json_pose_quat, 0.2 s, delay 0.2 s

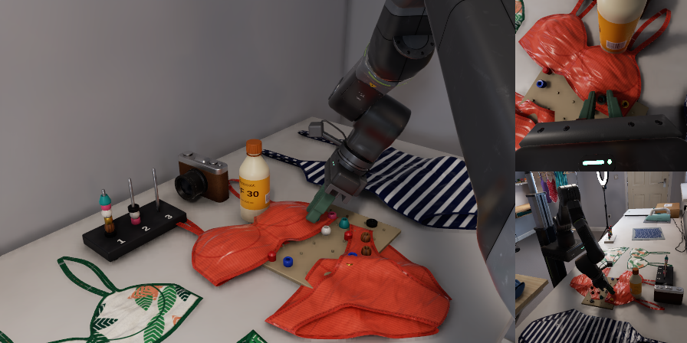R 638 -304 40, 36 35 -86, 70 -71 0, 20. Base. Camera 77 274 526, 70 -55 -45, -62 -78 -1
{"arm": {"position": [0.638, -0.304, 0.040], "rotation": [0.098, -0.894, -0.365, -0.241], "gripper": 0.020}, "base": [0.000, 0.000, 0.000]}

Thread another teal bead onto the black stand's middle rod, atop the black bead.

{"arm": {"position": [0.637, -0.304, 0.132], "rotation": [0.099, -0.894, -0.365, -0.240], "gripper": 0.000}}
